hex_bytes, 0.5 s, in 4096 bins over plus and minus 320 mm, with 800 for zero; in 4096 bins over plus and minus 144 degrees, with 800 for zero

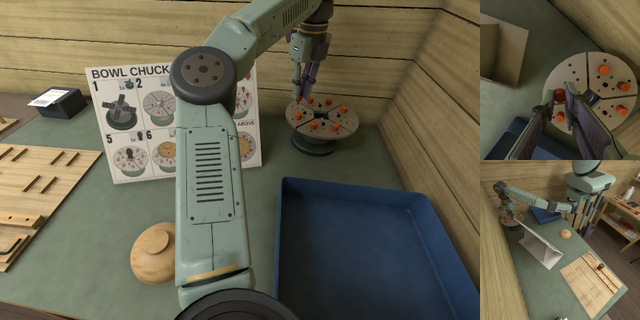R 170 300 574, 0 100 -2, 88 1 47, 15. Base. Head -2 45. Camera 1329, 0 71 71, 100 0 0

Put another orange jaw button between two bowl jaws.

87389A89A800800800EF6800800800800800
